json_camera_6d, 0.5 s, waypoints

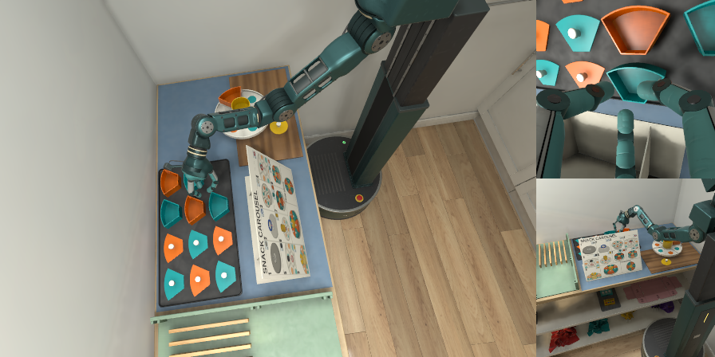R -230 38 1035, -1 66 75, 44 -67 60, 28, tips 0 -22 153, 20 11 153, -19 11 153. Base. Camera 1117, -6 -37 -93
{"arm": {"position": [-0.230, 0.038, 1.035], "rotation": [-0.900, -0.334, 0.281, 0.436, -0.670, 0.601], "gripper": 0.028, "thumb": [0.000, -0.022, 0.153], "index": [0.020, 0.011, 0.153], "middle": [-0.019, 0.011, 0.153]}, "base": [0.000, 0.000, 0.000]}

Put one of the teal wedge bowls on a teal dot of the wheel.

{"arm": {"position": [-0.232, 0.061, 1.023], "rotation": [-0.914, -0.308, 0.265, 0.406, -0.661, 0.632], "gripper": 0.028, "thumb": [0.000, -0.022, 0.153], "index": [0.020, 0.012, 0.153], "middle": [-0.019, 0.011, 0.153]}, "base": [0.000, 0.000, 0.000]}
